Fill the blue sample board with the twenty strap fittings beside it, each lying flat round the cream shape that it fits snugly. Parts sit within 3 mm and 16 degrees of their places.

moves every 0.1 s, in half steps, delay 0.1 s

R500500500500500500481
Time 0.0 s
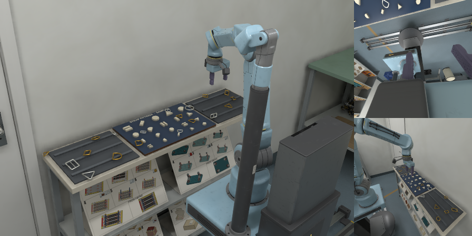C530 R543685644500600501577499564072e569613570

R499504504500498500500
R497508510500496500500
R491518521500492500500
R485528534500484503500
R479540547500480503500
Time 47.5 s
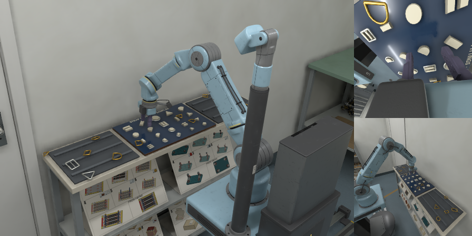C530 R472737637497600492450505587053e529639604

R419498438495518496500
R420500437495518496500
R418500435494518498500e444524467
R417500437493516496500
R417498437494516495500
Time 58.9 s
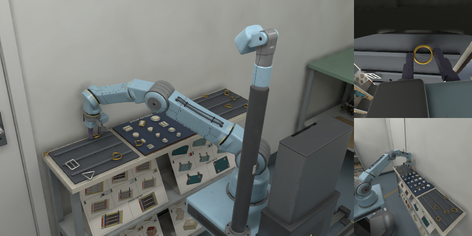C530 R412743621489599501564507577039e488673586

R542472509508500506500
R562480512511500509500
R575490515512502510500
R581496518515502510500
R587500520515502510500
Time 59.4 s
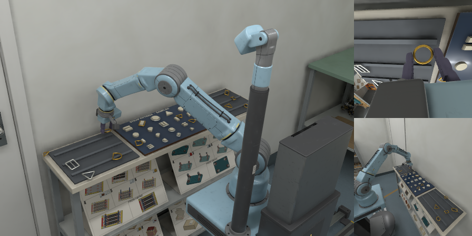C530 R427737624482598510564504576039e498654583

R591502518517502511500
R593506519517502511500
R586512519515502510500
R568520515512502510500
R546520510509500508500
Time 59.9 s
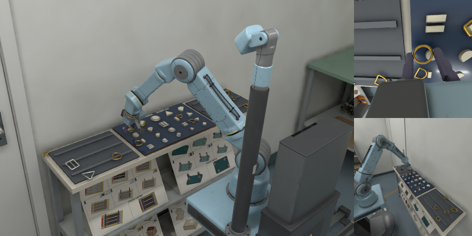C530 R451739630472593524565500576039e513639581

R526518506
R510512503
hold
hold
R500504500502502501500
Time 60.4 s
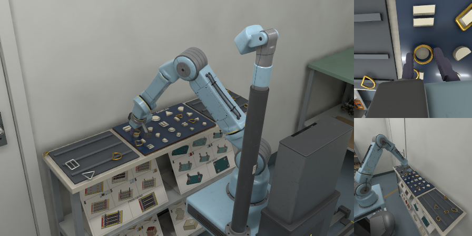C530 R456743631469591527565499576039e515637582

R499508502
R498512499
R500512500
R500512500
R500510500
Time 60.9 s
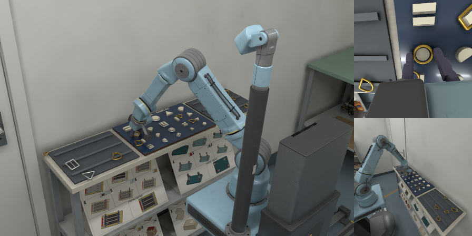C530 R455745631469591528566499575039e514638583

R500508500
R500506500
hold
hold
R500500500
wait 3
R500500500500500500510
R500500500500500500506
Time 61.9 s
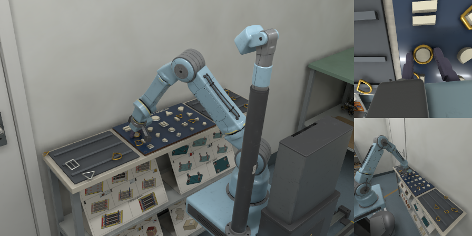C530 R455747631469591528566499575039e513639583

hold
hold
R500498500
R498490499
R495480496
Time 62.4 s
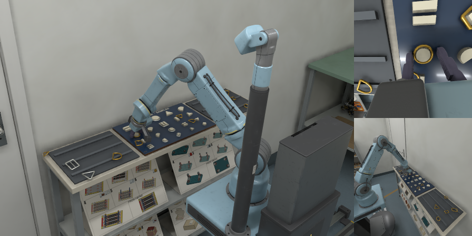C530 R455747631469591528566499575045e513639583

R494470492
R490466481498498499509
R481470463495498496500
R470478445495498493500
R459490424492498491500
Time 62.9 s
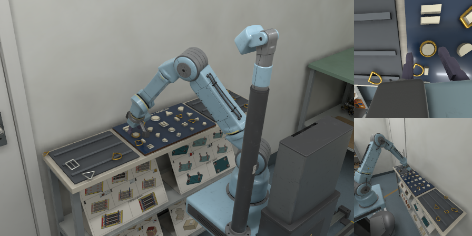C530 R453739626470592526565500576053e515636578

R455496413490498490500
R452500411490498490500
R451502408492498491500
R451502408490498490500
R453500409492498488500
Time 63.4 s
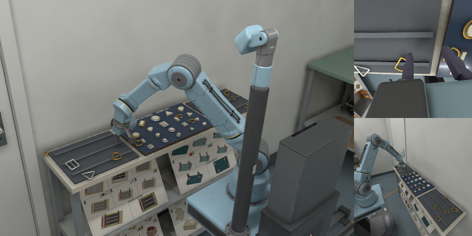C530 R441738603478596519564500577054e508638565

R453500409490498490500
R451500408490498490500
R452502411490498490500
R451504408490498490500
R453508412490498490500
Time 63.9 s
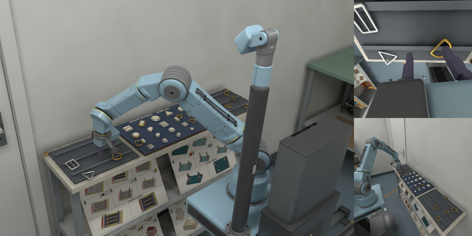C530 R428738578488599510563500578054e501645554

R457514420491498492500
R468520438494498495500
R477520458495498496500
R488518477497498497500
R495514491
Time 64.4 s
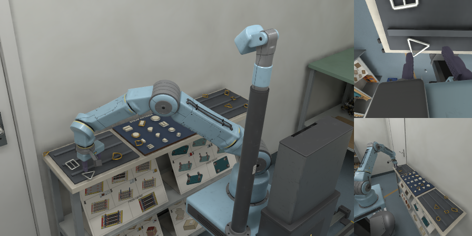C530 R418741560495600504561501579054e493655548

hold
hold
hold
R500508500502502501500
R498516499
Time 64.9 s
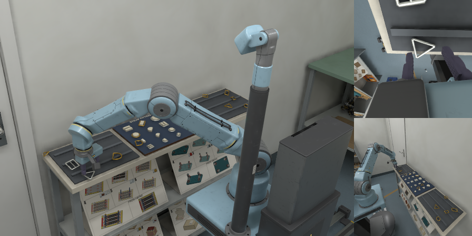C530 R417743558495600503561501579054e492656547

R500520497502500501500
R498518499
R500514500
R500508500
R502504501
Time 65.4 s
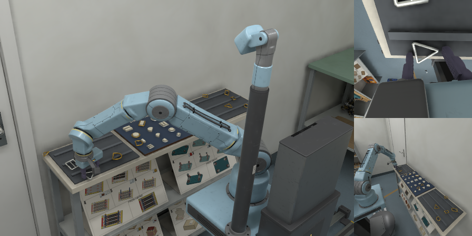C530 R417748558494600504561500579054e491658547

R502502501
hold
hold
R502500501500500500484
hold
hold
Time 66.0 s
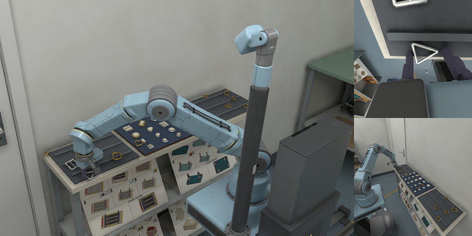C530 R417748558494600504562500579054e491658547

hold
hold
hold
R500496500500500500490
R500486500
